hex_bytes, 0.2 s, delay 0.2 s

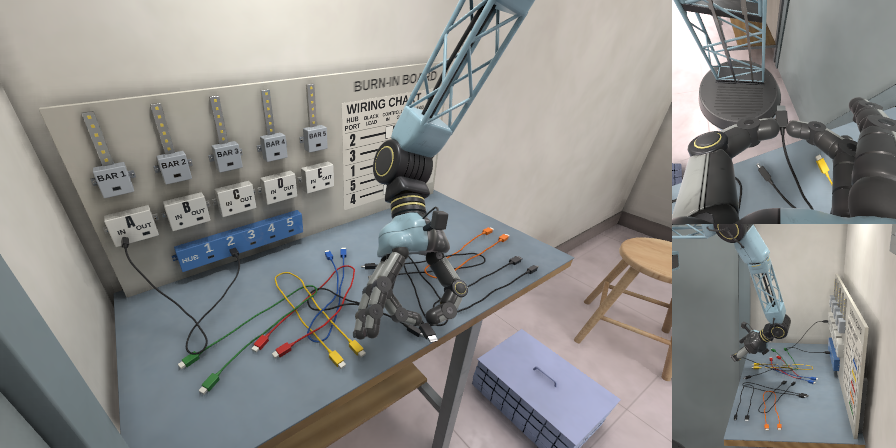R 123 408 375, 3 63 -77, -98 -14 -16, 8, tips 0 -18 160, 30 94 177, 0 13 161, -30 95 177. Camera 505, -2 51 86, 100 3 0

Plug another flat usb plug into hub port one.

8D19668055C97949D4FFF800800800800800800800800800800800800
